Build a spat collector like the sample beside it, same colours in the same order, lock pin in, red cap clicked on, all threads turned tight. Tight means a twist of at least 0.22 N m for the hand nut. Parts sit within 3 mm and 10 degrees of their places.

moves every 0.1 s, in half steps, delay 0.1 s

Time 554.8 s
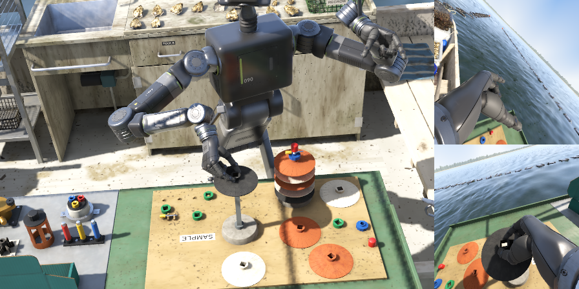C539 R488812600567567468457500410015t515525625i515565626m507545564r490542557l479542552e397805665 L608743649484523404401495516072t515512623i515395624m506456574r490460566l479461560e632795715

R500526502
R498524502
R500534502
R500544502e494506511
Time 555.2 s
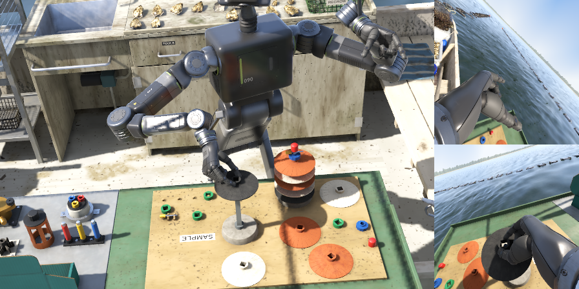C539 R488817600569565468458500409015t515525625i515565626m507545564r490542557l479542552e395806667 L607743649484523404401495516072t515512623i515395624m506456574r490460566l479461560e632795715

R500546502
R500540502
R500534502
R500532502
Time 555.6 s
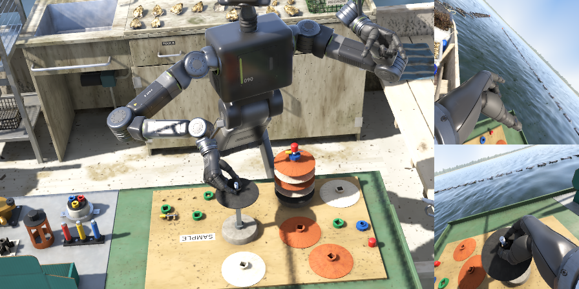C539 R488826601569565468458500409015t515525625i515565626m507545564r490542557l479542552e394808669 L607743649484523404401495516072t515512623i515395624m506456574r490460566l479461560e632795715

R500540500
R500558502i501492498m500500501
R500572502t502506499i501493498r500500501
R500582502e505530513
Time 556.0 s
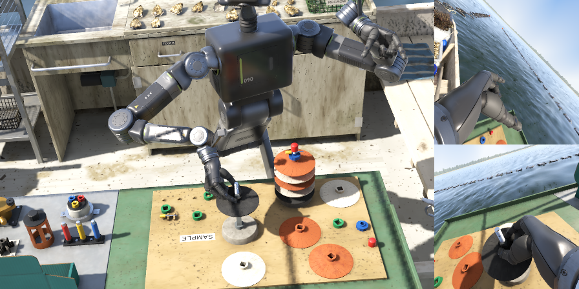C539 R488836600569565468458500409015t515525624i515565626m507545565r490542557l479542552e394811671 L607743649484523404401495516072t515512623i515395624m506456574r490460566l479461560e632795715

R500590502e507534515
R500588502t501508498i501492498r500500499e509536515
R501578504t500506498i500493498m500500499l500500499e511534514
R501564504t501508498i501492498
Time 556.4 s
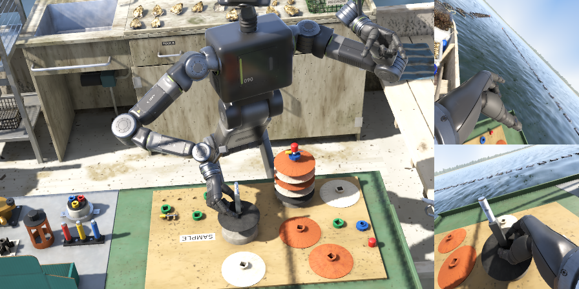C539 R488853600569565468458500409014t516526624i515565625m507545565r490542558l479542553e396818674 L607743649484523404401495516072t515512623i515395624m506456574r490460566l479461560e632795715

R500546502t501509498i501490497r500501499
R500530502t501510498i502488497m500500499l500500499
R500514502t501511497i502487496r500501499
Rt501507499i501491498
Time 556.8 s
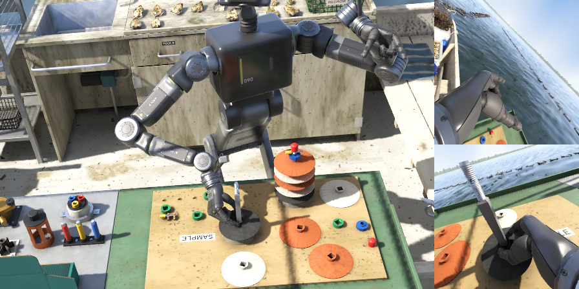C539 R488862600569565468458500409014t516526624i515565625m507545564r490543557l478542552e397823676 L607743649484523404401495516072t515512623i515395624m506456574r490460566l479461560e632795715

Rt501506499i501492498
Rt501507499i501490498
Rt501509498i501489497
Rt501511498i502488497
Rt501512497i502486496
Rt501514496i502485495
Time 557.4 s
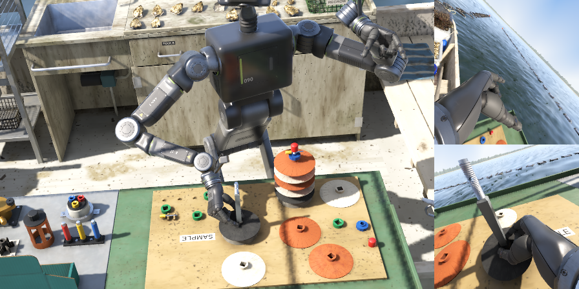C539 R488862600569565468458499409014t516526624i515565626m507545563r490543556l478542551e397823676 L608743649484523404401495516072t515512623i515395624m506456574r490460566l479461560e632795715

Rm500500499
Rt501513497
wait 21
Rt500507499i501492498 L501514496504502499500t500495502i500511502e509502517
Rt500501500i500499500 L502534487508504497500t500489502i500517502e516508532
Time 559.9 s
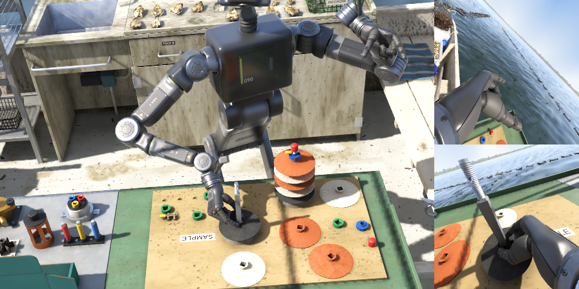C539 R488862600569565468458499409014t516526624i515565625m507545562r490543556l478542551e397823676 L608743649484523404401495516072t515512623i515395624m506456574r490460566l479461560e632795715

Rt500499500i500501500 L502562479511506496500t500489501i500516501e518526541
R498498502t500498500i500502500 L500584476513508494500t500488500i500511500e509542539
R487490506t500498500i500502500 L497602474517510493500t500490500i500511500e505552540
R474482513500502500500t500497500i500502500 L491608473517510493500t500489500i500512500e501552538
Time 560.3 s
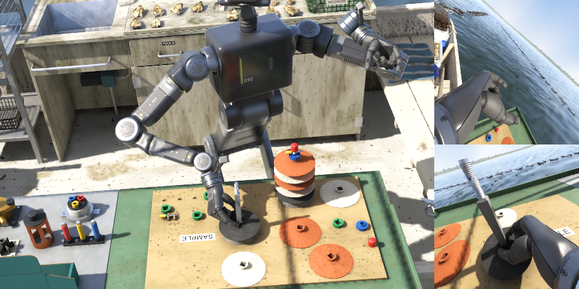C539 R488863601569565468458500409016t516525624i515567626m507545562r490543556l478542551e397823677 L608754645481530406402497519051t515500625i515413625m506456574r490460566l479461560e635800722

R461478521500506500500t500492500i500509500m500499504r500498503l500499501 L488610478517510493500t500488500i500511500e499548539
R456480526500514500500i500510500m500498507r500497504l501498505 L485612483515508493500t500490500i500505500e497546539
R458488528502522500500m499498508r500498507l500499504 L481612487515508495500t500490500i500503500e497544537
R462496527502532502500m499500506l500499503 L480612490515508495500t500493499i501511498m500500499r500500499l500500499e487552531
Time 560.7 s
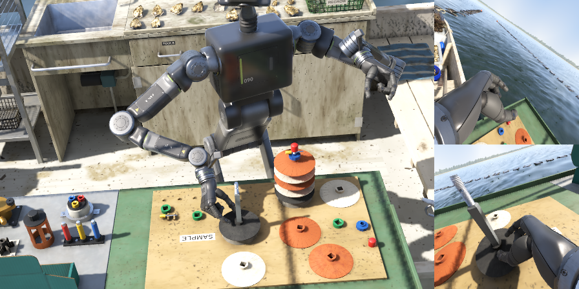C539 R481859604567565465454500411026t516518624i515574626m507543566r490541559l478540553e392817679 L605777641477542412403499525031t515487625i515425626m506456574r490460566l479461560e635810730

R462502525502536502500m499501505r500500504l500500502 L479614494515508495500t500501500i500501500m500501500l501500500
R462504527504538501500 L475612496513506494500t500499500l501500500
R460502526504538501500t499500500r500500502l501500502 L473612499511506494500m500500501l500500501
R458502526502538502500m500500501r500500502 L472612501511506496500
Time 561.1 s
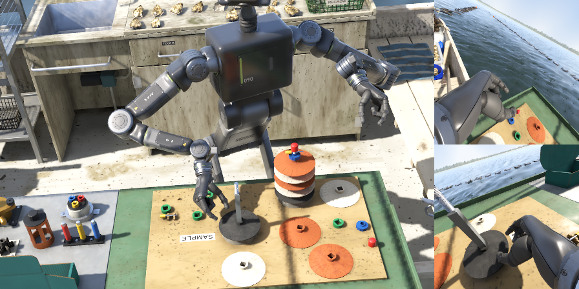C539 R473859609557566452435501424030t516516624i515578626m506543573r490540564l478540556e391818683 L601800639474551418405500530025t515483624i515428625m506457574r490460566l479461559e632820736

R456504524502536502500l500500502e505516507 L470612503513506495500e487534531
R456506524504536501500l500500502e505514505 L471610507511506496500e487530529
R456506524504538501500e507516505 L469612510511506496500e485532529
R456506524504538501500e510522508 L468612512511506496500
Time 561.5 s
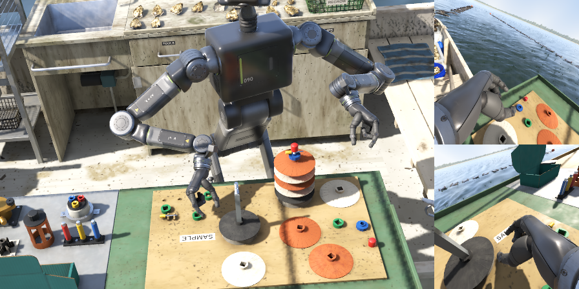C539 R463860613543568440418502443030t515516624i515578626m506543574r490540566l478540559e392821684 L595823640472558424406501534025t515481625i515426626m506457575r490460566l478461560e629827742

R454506525503536504500e511528516 L468608516509506496500
R452506527505536503500e511536528 L469608518509506496500
R453508529504538501500e516546540 L469602520509504496500
R451506529502538502500e521550547 L469592520508504497500
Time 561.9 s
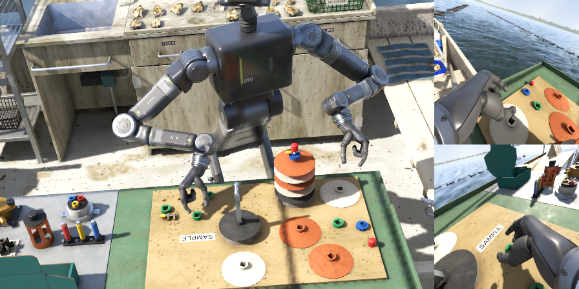C539 R453862618526570434406502466030t515516624i515578626m506543574r490540566l478540559e393826688 L588846643471564429408500538025t515481625i515426626m506457575r490460566l478461560e625834748

R449508534502538502500e524554553 L477572517506504499500
R448508538504538501500e527554558 L484550513504502499500
R451508542504538501500e532552561 L495524505504500499500
R451508544503538504500e536550564
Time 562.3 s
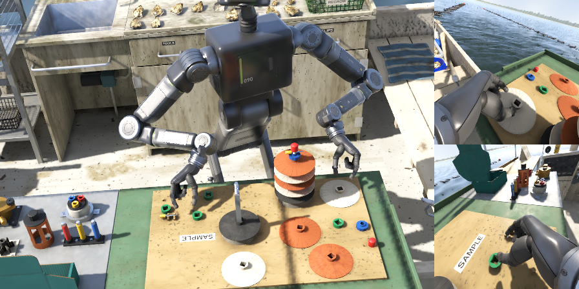C539 R442864625508572431400503492030t515516624i515578626m506543574r490540566l478540559e397836698 L583861647470567432409500540025t515481625i515426626m506457575r490460566l478461560e621839752

R454508549503536504500e537546568
R457508553502532502500e542546574 L502500500
R467504543502524502500e544538563
R479504530502518502500e542532549
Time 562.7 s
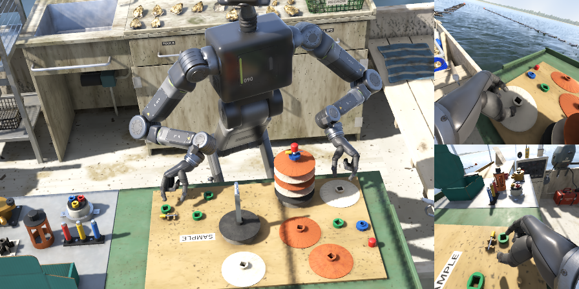C539 R431865634490573433401501516030t515516624i515578626m506543574r490540566l478540559e404845712 L583863647470568433409500540025t515481625i515426626m506457575r490460566l478461560e621839752

R490500514500510502500e527518525
hold
hold
hold
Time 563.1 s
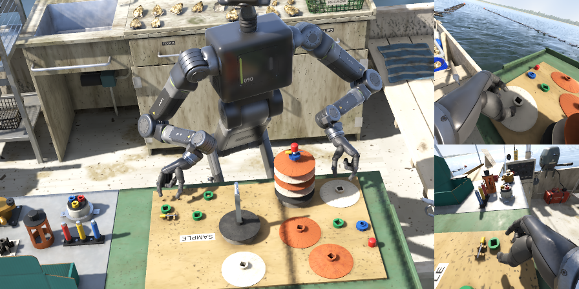C539 R428866639484574434403500524030t515516624i515578626m506543574r490540566l478540559e410850719 L583863647470568433409500540025t515481625i515426626m506457575r490460566l478461560e621839752

hold
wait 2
R501500496 L502498498
hold
R502500498
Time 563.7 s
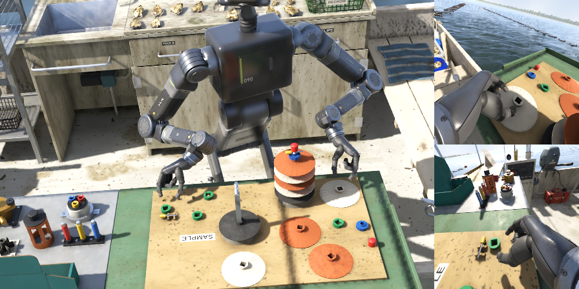C539 R428866638484574434403500524030t515516624i515578626m506543574r490540566l478540559e410850719 L583862647470568433409500540025t515481625i515426626m506457575r490460566l478461560e621839752

hold
hold
R495508485502502500500e515510503
R489518472e527518505
R485524464e536522506
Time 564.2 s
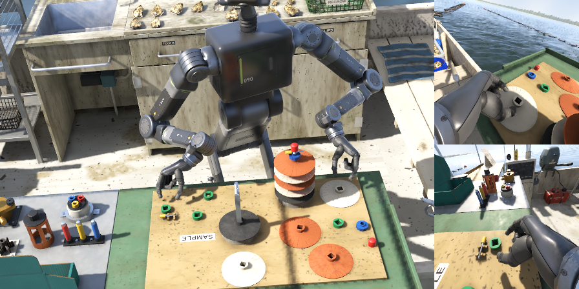C539 R428867637484574435403500525030t515516624i515578626m506543574r490540566l478540559e411850719 L583862647471568433409500540025t515481625i515426626m506457575r490460566l478461560e621839751

R485526464e536520506
R489526472e532518506
R494522481e523512506
Re513508504
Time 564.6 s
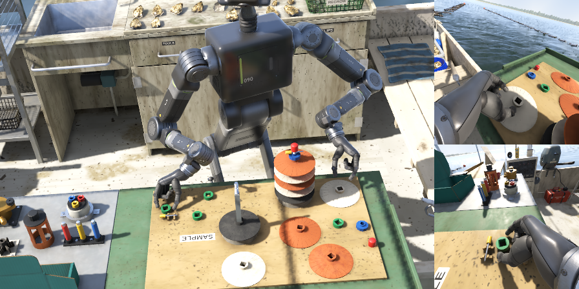C539 R425872631484574435403500525030t515516624i515578626m506543574r490540566l478540559e418855720 L583862647470568433409500540025t515481625i515426626m506457575r490460566l478461560e621839752

R499504496
R500504498t499499500
hold
Ri499499500
Rt499505500i499495500
hold
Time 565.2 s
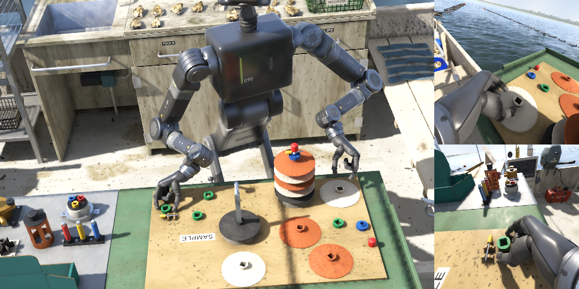C539 R425873630484574435403500525029t516516624i515578626m506543574r490540566l478540559e419856720 L583862647470568433409500540025t515481625i515426626m506457575r490460566l478461560e621839751

R502504498502500500500i500494500
R502504498t499504500i500494500
Rt499504500i500494500
Rt499504500i499493500
